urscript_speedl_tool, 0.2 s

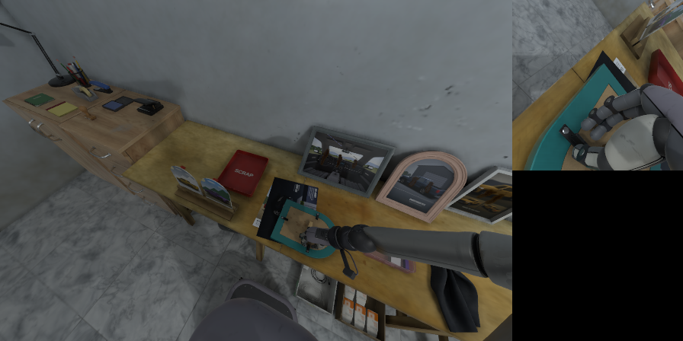R 188 636 171, 0 100 0, -90 0 44, 14, tips 13 26 104, 20 53 106, 5 53 105, -9 34 56. Base. Head 25 51. Camera 672, 0 78 62, 100 0 0

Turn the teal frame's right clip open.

speedl(in_tool([0.000, 0.000, 0.000, 0.00, 0.00, 0.00]), a=5)
rq_move(211)
set_thumb([0.000, 0.000, 0.000])
set_index([0.000, 0.000, 0.000])
set_middle([0.000, 0.000, 0.000])
set_ring([0.000, 0.000, 0.000])
set_base([0.000, 0.000, 0.00])
set_head([0.00, 0.00])
